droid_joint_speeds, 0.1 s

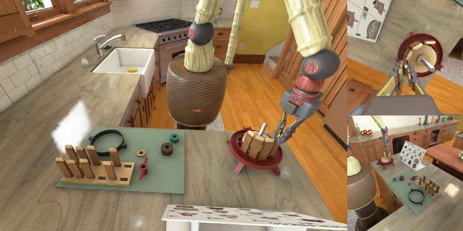R joints -28 17 32 89 -1 40 90, 555 267 192, 0 0 -100, -88 -48 0, 10. Torso joints 413. Base. Camera 1028 -127 653, -79 -1 -62, -2 100 1

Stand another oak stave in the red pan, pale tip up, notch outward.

[0.00, 0.01, 0.03, 0.02, 0.00, -0.05, 0.00, 1.00, 0.000, 0.000, 0.000, 0.00]
